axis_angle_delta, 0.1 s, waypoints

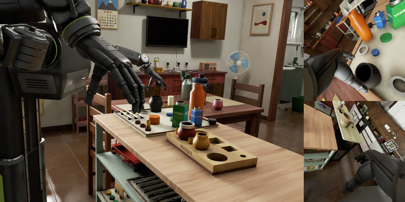R 360 -419 319, 0 0 -100, 98 -18 0, 81, tips 13 -10 103, 18 89 104, 3 90 105, -11 90 102, -24 88 86. L 331 715 145, 0 0 -100, -100 -4 0, 81, tips 13 10 103, 20 -88 105, 5 -89 105, -8 -34 56, -18 -33 50. Base. Camera 479 -873 426, -11 97 -21, 99 12 4

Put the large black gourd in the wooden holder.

right position: 0.0 0.0 0.0
left position: 0.0 -0.2 0.0; thumb: 0.0 0.0 0.0; index: 0.0 0.0 0.0; middle: 0.0 0.1 0.0; ring: 0.0 0.0 0.0; little: 0.0 0.0 0.0
base: 0.0 0.0 0.0
